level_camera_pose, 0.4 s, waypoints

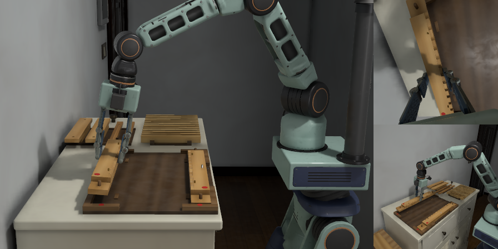R -194 413 1301, -18 98 0, 98 18 2, 45. Base. Camera 480, 0 25 97, 100 -1 0
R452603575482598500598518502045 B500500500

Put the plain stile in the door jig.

R453606576482598500598518502032
